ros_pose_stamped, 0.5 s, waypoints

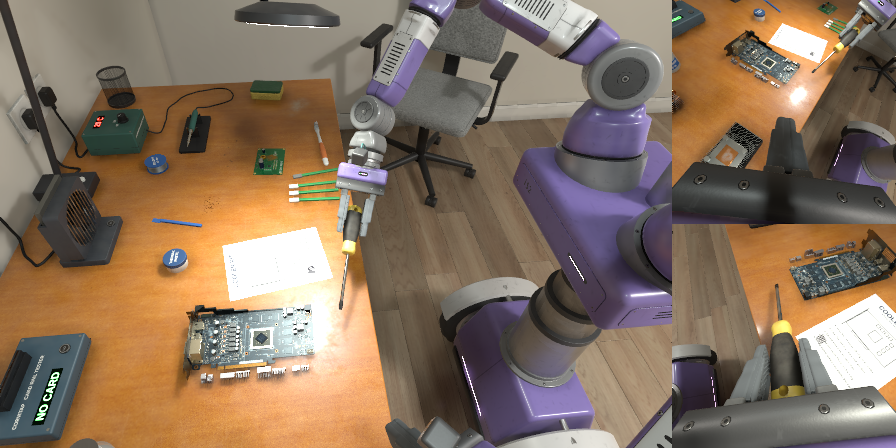R 515 -77 91, 25 67 -70, 97 -20 15, 36. L 516 346 202, 33 -69 -64, -91 -42 0, 0. Camera 605 496 720, -7 -68 -73, -100 10 0
right_pose: {position: {x: 0.5153, y: -0.0774, z: 0.0913}, orientation: {x: -0.698, y: -0.602, z: -0.339, w: 0.188}}
right_gripper: {position: 0.0358}
left_pose: {position: {x: 0.5162, y: 0.3459, z: 0.2018}, orientation: {x: 0.765, y: -0.487, z: 0.356, w: 0.226}}
left_gripper: {position: 0.0000}

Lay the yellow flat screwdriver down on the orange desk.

right_pose: {position: {x: 0.5278, y: -0.0589, z: 0.0452}, orientation: {x: -0.646, y: -0.589, z: -0.361, w: 0.323}}
right_gripper: {position: 0.0000}
left_pose: {position: {x: 0.5164, y: 0.3459, z: 0.2018}, orientation: {x: 0.765, y: -0.487, z: 0.356, w: 0.226}}
left_gripper: {position: 0.0011}
